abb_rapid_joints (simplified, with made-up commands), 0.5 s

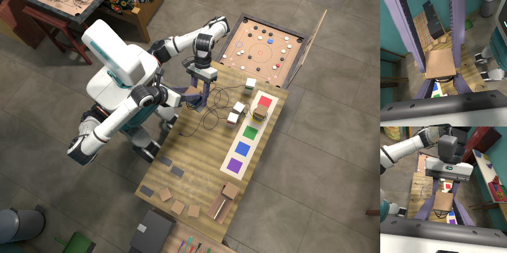R joints 140 22 -88 90 -46 63 -20, 373 107 462, 22 67 -71, 95 1 30, 56. L joints 114 50 -62 106 -61 93 -24, 395 122 389, 26 -50 -83, -96 0 -30, 51. Torso joints 333. Base. Camera 719 -214 1416, -26 20 -95, 77 64 -7
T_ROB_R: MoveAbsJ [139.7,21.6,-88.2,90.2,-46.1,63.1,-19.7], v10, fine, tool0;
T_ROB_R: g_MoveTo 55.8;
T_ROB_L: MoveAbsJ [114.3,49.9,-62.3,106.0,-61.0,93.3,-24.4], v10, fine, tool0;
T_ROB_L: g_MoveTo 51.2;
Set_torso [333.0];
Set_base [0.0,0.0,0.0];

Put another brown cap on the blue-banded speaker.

T_ROB_R: MoveAbsJ [139.3,21.9,-88.2,90.8,-46.3,62.6,-19.7], v10, fine, tool0;
T_ROB_R: g_MoveTo 80.8;
T_ROB_L: MoveAbsJ [114.4,49.8,-62.1,105.9,-60.9,93.3,-24.3], v10, fine, tool0;
T_ROB_L: g_MoveTo 41.3;
Set_base [0.0,0.1,0.0];
